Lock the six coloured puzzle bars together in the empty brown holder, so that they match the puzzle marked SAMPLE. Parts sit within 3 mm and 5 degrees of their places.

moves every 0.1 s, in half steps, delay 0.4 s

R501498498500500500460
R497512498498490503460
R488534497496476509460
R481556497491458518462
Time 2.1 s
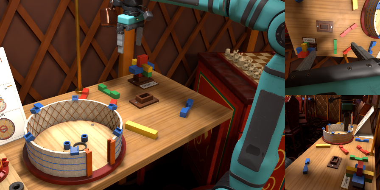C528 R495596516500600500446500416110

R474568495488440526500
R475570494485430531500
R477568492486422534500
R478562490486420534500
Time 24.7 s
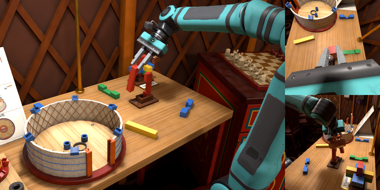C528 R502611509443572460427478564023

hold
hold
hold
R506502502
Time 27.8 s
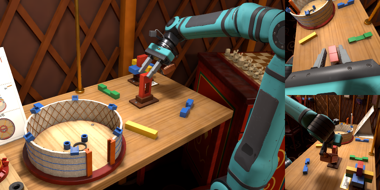C528 R510622515446570453434500575039

R438468553536442471500
R430476543541436469500
R429484533545434474500
R428490523548432476500
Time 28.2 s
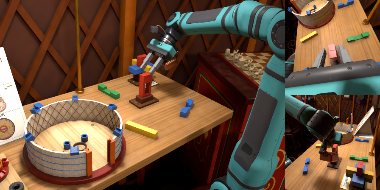C528 R512617518449572453432499573042

R431494515550432482500
R432500506552432486500
R435508498553432491500
R442518491555432495500
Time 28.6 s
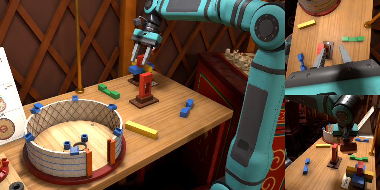C528 R502614526476587457412499548042

R451534483555432500500
R466546478553434506500
R480556475553434510500
R493564474552432515500
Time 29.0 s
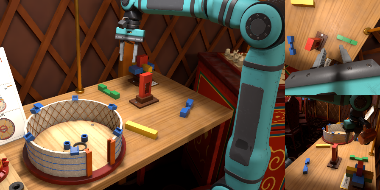C528 R491614528496597476401500514042

R500570474552432519500
R501576477549434524500
R497584482544436528500
R492586490539442528500
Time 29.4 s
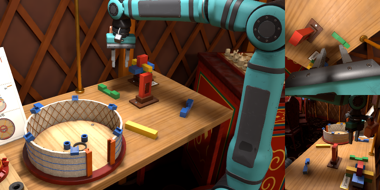C528 R485620525499600503402500479042

R485588497533450526500
R486574503525462521500
R491550503
hold
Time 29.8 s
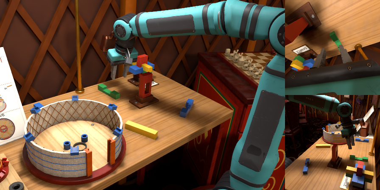C528 R484631522484595526415500447042

hold
hold
hold
hold
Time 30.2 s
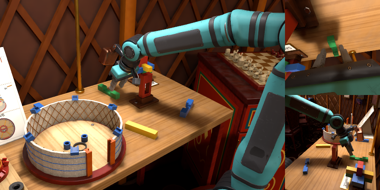C528 R482643522467588534430501429042

hold
R498510503499500502500
R494522506
R492530509
R490534508
R492530509
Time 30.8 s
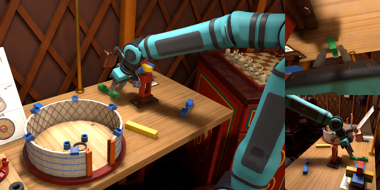C528 R482644522465587534431501428042

R493526507
R494518506
hold
hold
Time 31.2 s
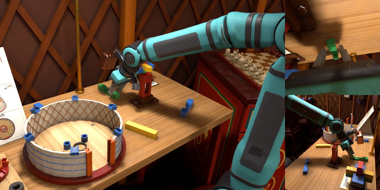C528 R481648524465587534431500428042

R501498498500500500460
R501498498500500500460
R501498498500500500460
hold
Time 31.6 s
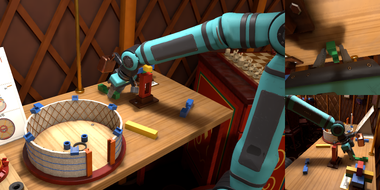C528 R479651525465587534431500428042

hold
hold
R502474497
R504448491
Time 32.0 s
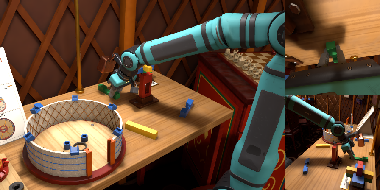C528 R479652525465587534431500428023

R505420474
R507406452500502500500
R516406423
R531412396500504500500
R559432381500504500500
R587450380500504500500
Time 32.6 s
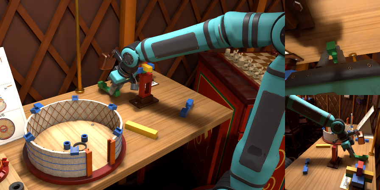C528 R479646524465587534431500428023

R612470389500506500500
R630484398500506500500
R643496411500506500500
R649502422500506500500
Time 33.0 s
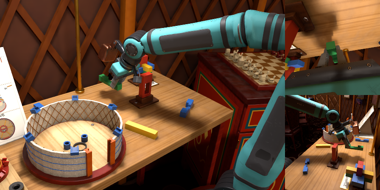C528 R483633511466587534429500429023

R654510444
R653518465500506500500
R640526492
R616532515
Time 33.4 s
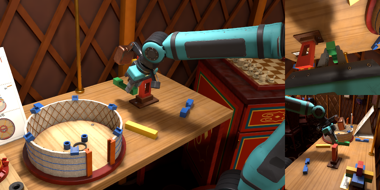C528 R500630495466587536427500431023

R574538536
R535540549
R509530541501502498500
hold
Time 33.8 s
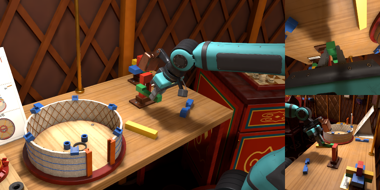C528 R523632488466587537426499433023

R500506512500502500500
hold
hold
hold
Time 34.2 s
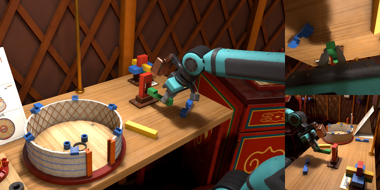C528 R532637493467587537425500433023

hold
hold
R499500502
hold
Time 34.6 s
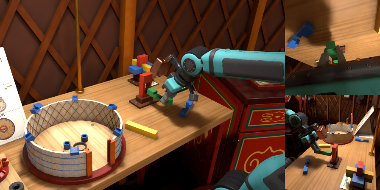C528 R532638495467587537425500434023

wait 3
R496498507
R491498511
R486498517
R484498518
R479500525
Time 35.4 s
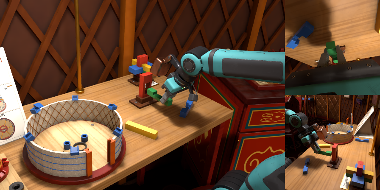C528 R531639495467587537425500434023

R473500530
R465502539
R458500547
R455502552
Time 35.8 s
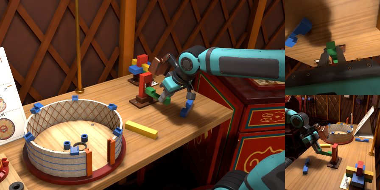C528 R530638497468587537425500434023

R456502550
R462502545
R471504534
R482504521
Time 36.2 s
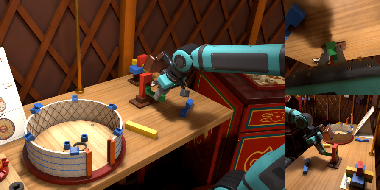C528 R524639503468587537425500434023

hold
R497502505
hold
hold
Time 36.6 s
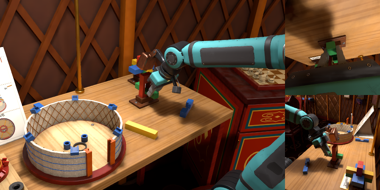C528 R519640510468587537425500434023

hold
hold
hold
R501498498500500500516
hold
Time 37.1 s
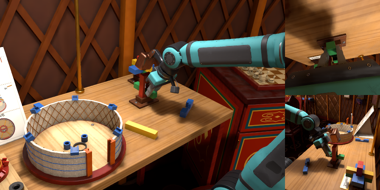C528 R518640511467587537425500434023

hold
hold
R506488494
R513468487
R529448473500508500503
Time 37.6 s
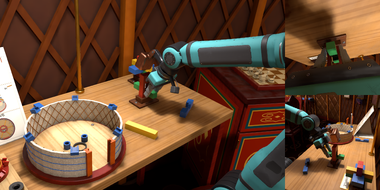C528 R518640511467587537425500434039

R546436458502520501500
R561444446503538502500
R571464441507556504500
R574486443509572504500
R574502448511580505500
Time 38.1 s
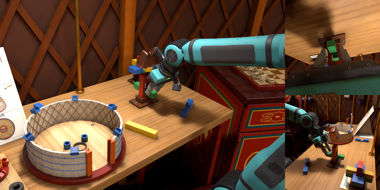C528 R520636509468587537424500435042

R573510452512586503500
R572518454512588503500
R574526459512588500500
R573536464513586499500
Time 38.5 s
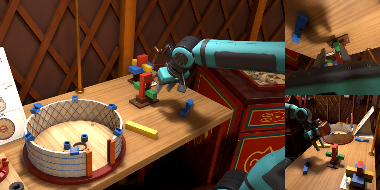C528 R530631500478585547409500459042

R570550476511580498500
R560562491509568497500
R546560503507552497500
R527542506
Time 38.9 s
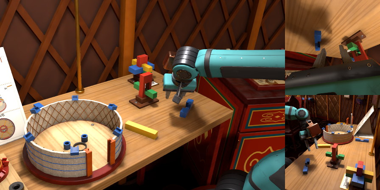C528 R541634493501582557400499502042

hold
hold
hold
hold
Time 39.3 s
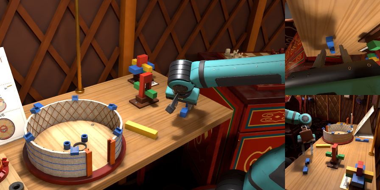C528 R549642492521579557407499536042

R504510505
R505522510
R507530514
R508534517
R506530516
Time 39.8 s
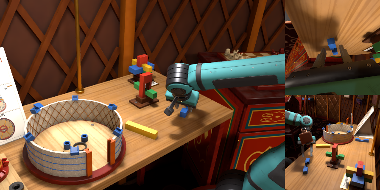C528 R550644492524579557408499540042

R506526513
R503518509
hold
R502504501
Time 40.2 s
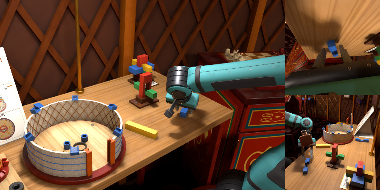C528 R551648494524579557408499540042

R501500498500500500460
R501498498500500500460
R500498500500500500468
hold
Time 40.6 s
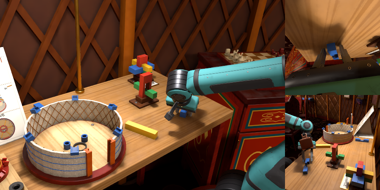C528 R552651496524579557408499540042

hold
hold
R501474503500496500500
R502450508500490500500
R503426518500474500500
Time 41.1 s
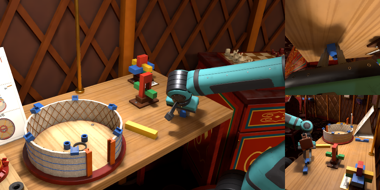C528 R552651496524579557408499540023

R503416528500458500500
R503416540501442498500
R505422548503432499500
R503432554502428501500
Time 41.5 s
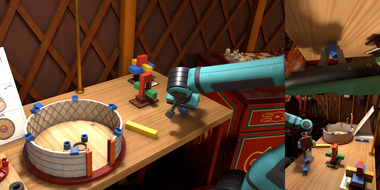C528 R552648496523579557407500537023

R500442555502428501500
R497452553502430501500
R491460551503434502500
R488468549503438502500
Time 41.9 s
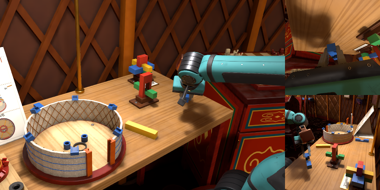C528 R552636502506580560400500510023

R483472549503440502500
R479476548503440502500
R475482546502438501500
R470486547502434501500
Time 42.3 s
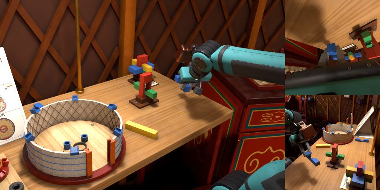C528 R552629509484580558403500474023

R465486547502430501500
R460490548502424501500
R454492549502420501500
R451494547502416501500
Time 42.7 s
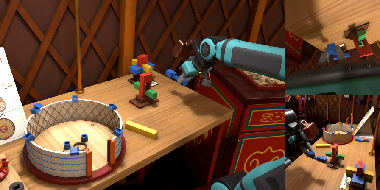C528 R548626516467579551416500445023

R448496548501416503500
R446498544499414502500
R445498541499414502500
R440498538499414502500
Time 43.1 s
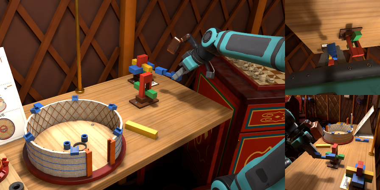C528 R542625523450579535443500418023

R436498533499414502500
R428500523499414502500
R422500514500416500500
R420508499500420500500
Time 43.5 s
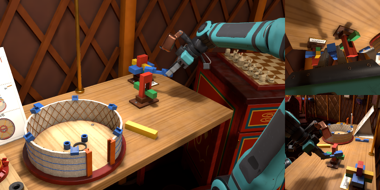C528 R534625530440579510483500401023

R426518486498428499500
R448534474497442501500
R471546467498456499500
R491540470
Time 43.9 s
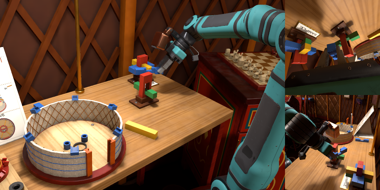C528 R524625534441579484526500404023

R499524480500486500500
R500510488
hold
hold
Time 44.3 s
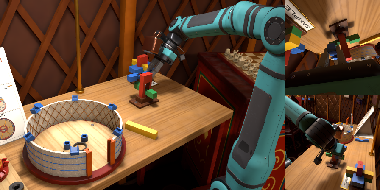C528 R516630531448579467554500416023

hold
hold
hold
hold
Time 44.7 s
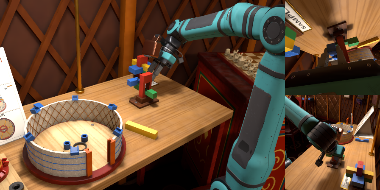C528 R516632529450579465557500418023

hold
R502496497
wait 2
R505500492
R509502487499500502500
R509502482
R505502482499498502500
R503500485500494500500
R502500489500488500500
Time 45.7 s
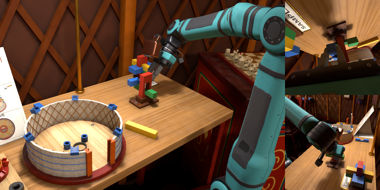C528 R516632529450579465557500418023

R505500492500484500500
R508500491500484500500
R508500491500486500500
R508502491
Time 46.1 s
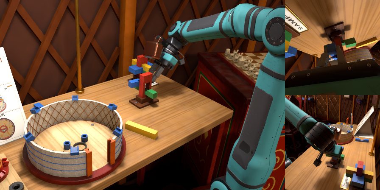C528 R517633527450578464558500418023

R504504493
R503508495
R502512497
R501516498
